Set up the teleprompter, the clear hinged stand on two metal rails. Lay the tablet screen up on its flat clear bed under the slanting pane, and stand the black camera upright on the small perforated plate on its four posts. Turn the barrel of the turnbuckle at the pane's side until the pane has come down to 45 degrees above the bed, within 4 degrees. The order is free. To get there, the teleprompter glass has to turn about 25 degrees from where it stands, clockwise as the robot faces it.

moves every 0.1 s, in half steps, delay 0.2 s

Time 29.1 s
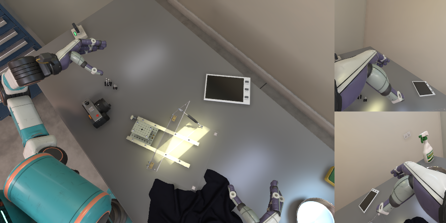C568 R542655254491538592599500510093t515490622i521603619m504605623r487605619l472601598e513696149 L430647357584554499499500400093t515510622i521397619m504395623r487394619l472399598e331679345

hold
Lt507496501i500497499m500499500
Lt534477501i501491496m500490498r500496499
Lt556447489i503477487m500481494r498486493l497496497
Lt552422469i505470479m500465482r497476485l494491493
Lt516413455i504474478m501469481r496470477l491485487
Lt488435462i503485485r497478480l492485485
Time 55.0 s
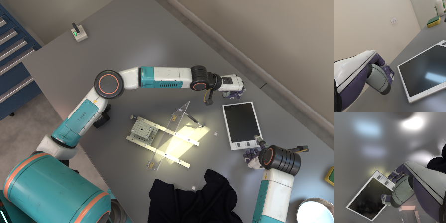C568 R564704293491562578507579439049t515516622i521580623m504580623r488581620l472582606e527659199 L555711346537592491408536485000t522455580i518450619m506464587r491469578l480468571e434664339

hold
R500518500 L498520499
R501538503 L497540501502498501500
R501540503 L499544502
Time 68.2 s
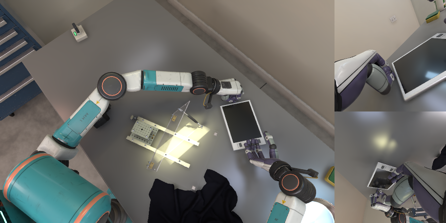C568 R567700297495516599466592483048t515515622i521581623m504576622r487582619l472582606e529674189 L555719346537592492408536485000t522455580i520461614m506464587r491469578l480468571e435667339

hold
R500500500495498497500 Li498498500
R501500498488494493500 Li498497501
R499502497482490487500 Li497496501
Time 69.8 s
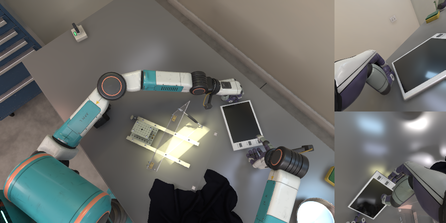C568 R566706293485560578510580441050t515515622i521580623m504580623r487581619l472582606e528662202 L555719345537592492408536485000t522456580i518453617m506464587r491469578l480468571e435667339

R501520503 Li496498501
R496510510500498500500 Li499503499
R496508518500494500500 Li499502499
R494506525500492500500i500504500 Li499503498
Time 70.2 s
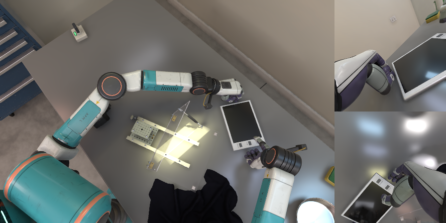C568 R566712294485561577512579440048t515515622i521577623m504579622r487581619l472582606e529665202 L555719345537592492408536485000t522456580i518454618m506464587r491469578l480468571e435667339

R493506526500494500500i500505500m499503501 Li499503498
R495506523i500506500
R495508520
Ri501505500m500502501 Li501506498
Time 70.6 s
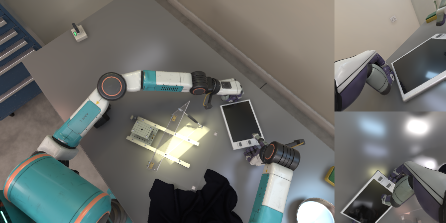C568 R565712297482562576515579440048t515515622i521577623m504578622r487581619l472582606e528665206 L555719346537592492408536485000t522456580i518454617m506464587r491469578l480468571e435667339

R493508515503498502500 Li500504499
R494504513507498504500 Li500505498
R496498510511498505500i501504499m500501500 Li502507497
R497492505520498505500
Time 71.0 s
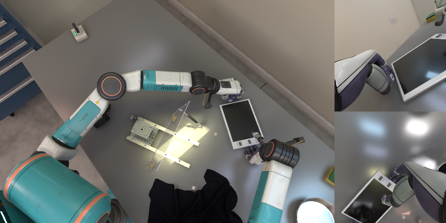C568 R565712298482563576515578439050t515515622i521579623m504580623r487581619l472582606e528665207 L554719346538592492408536485000t522456580i519455617m506464587r491469578l480468571e435667339

R498488503528498508500e503512460
R500482500531500507500i500498500m500496499
R498474499531500507500i500496501m501493500 Li501505497
R497470501531500507500i500494501m501491499
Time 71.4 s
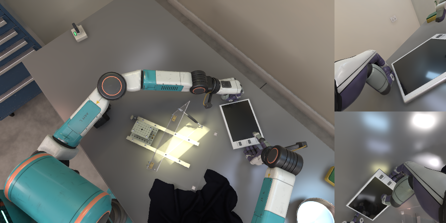C568 R565710298479552583512585449056t515515622i521586622m504586623r487581619l472582606e529666202 L555719346538592492408536485000t522456580i519457617m506464587r491469578l480468571e435667340

R498470503531500507500i500493501m501490499 Li501504498
R497478505520498505500m500488499
Ri500495500m500488499
Rm500489499
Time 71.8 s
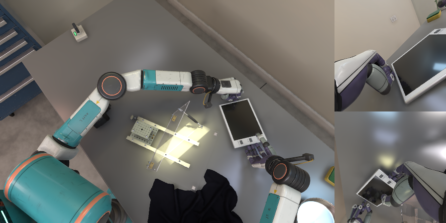C568 R566704296478534592508594467054t515515622i521583623m504586623r487581619l472582606e529670192 L555719347538592492408536485000t522456580i520458616m506464587r491469578l480468571e435667340

Rm500490499 Li499503498
hold
R495496511506500501500m500493500 Li500502499
R495494509516500505500i499500500
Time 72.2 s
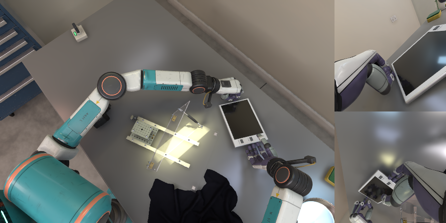C568 R566703296477531592507595469048t515515622i521578623m504579622r487581619l472582606e529670192 L555719347538592492408536484000t522456580i519458616m506464587r491469578l480468571e435667340

R496494507525500506500m500495500
R496492507527500505500i499501500
R496490507526500507500i500502500m500498501
R496490507528498508500m500499501 Li500502499
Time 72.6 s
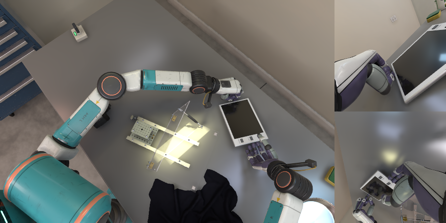C568 R566702295477523595505597477047t515515622i521578623m504576622r487581619l472582606e529673189 L554719347537592492408536485000t522456580i519457616m506464587r491469578l480468571e435667340

R496492507526498507500m500504501
R495494509517498503500m500505500
R493494512509498501500i500495500m500505500
R493496512i500494500 Li499501499
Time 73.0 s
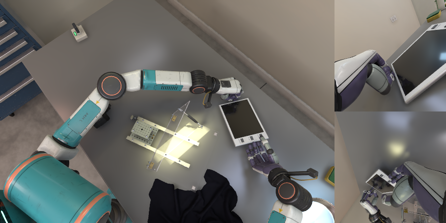C568 R566701294477506597501600494049t515515622i521584623m504575623r487581619l472582606e529678183 L554719347537592492408536485000t522456580i519458616m506464587r491469578l480468571e435667340

hold
R494498513503496502500i500494500
R497498512504486505500m500503500
R499496513503476507500
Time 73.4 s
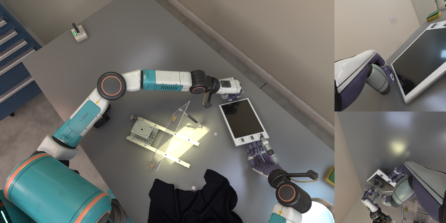C568 R566700294477504597501600497050t515515622i521582623m504578623r487581619l472582606e528678182 L554719347537592492408536485000t522456580i519457616m506464587r491469578l480468571e435667340

R499496513503470507500i499496500 Li500502499
R501498514502466508500 Li500503499
R502498515502464508500i500499500m500499500
R501496514503466507500i501501500
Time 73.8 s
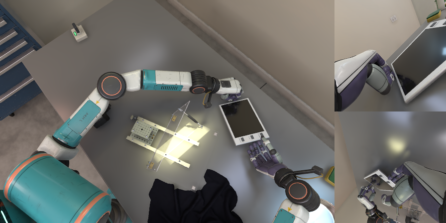C568 R567700294463503593498600496049t515515622i521577623m504581623r487581619l472582606e530679190 L554719347537592492408536485000t522456580i519457616m506464587r491469578l480468571e435667340

R494496513502480504500i501502500
R493496512503492502500i501503501
Ri502503501
Ri502502500
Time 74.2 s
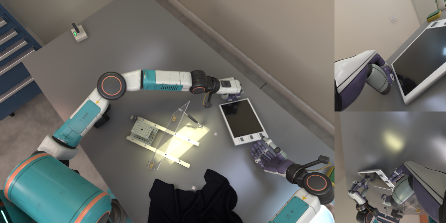C568 R568700294444502583495600494048t515515622i520576623m504580623r487581619l472582606e530679205 L554719347538592492408536485000t522456580i519458616m506464587r491469578l480468571e435667340

Li500502499
Li500501499
R493494512506500501500 Li499501499
R493486512512500503500i502498500
